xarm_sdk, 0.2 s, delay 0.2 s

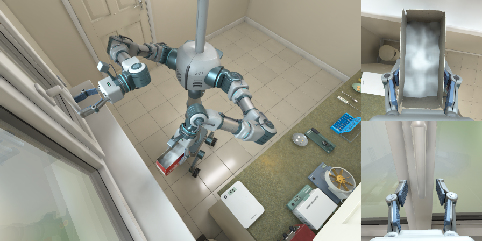R 645 -78 1677, 93 -36 1, -36 -93 0, 55. L 545 201 1403, 52 -13 -85, -24 -97 0, 64. Base. Camera 752 374 2140, -42 -29 -86, -53 85 -2
right.set_servo_cartesian([644.6, -78.0, 1677.3, 18.7, -89.4, 140.1])
right.set_gripper_position(487)
left.set_servo_cartesian([545.3, 200.7, 1402.9, 179.9, -32.2, -14.1])
left.set_gripper_position(570)
base.move(0.0, 0.0, 0.0)

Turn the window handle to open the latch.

right.set_servo_cartesian([652.9, -81.2, 1676.8, 8.5, -89.3, 150.5])
left.set_servo_cartesian([545.3, 200.7, 1403.4, 179.8, -32.3, -14.0])
left.set_gripper_position(520)
